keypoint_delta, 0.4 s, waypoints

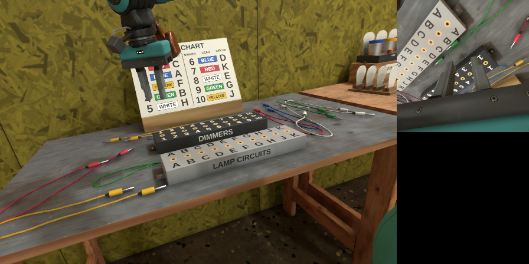R -120 99 544, 3 99 13, -98 0 21, 28. Camera 312, -4 36 93, 99 11 0

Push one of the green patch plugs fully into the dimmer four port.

R551563536523494482553494534
